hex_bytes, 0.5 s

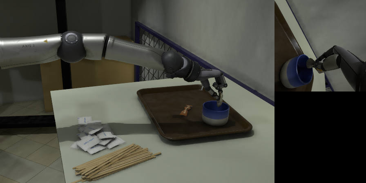R 263 409 978, 48 87 -10, 84 -42 35, 0, tips 11 29 105, 14 43 105, 6 37 60, -8 34 53. Camera 507, 0 38 93, 100 0 0

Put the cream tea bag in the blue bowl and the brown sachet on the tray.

85874A952800800800FFF800800800800800800800800800800800800
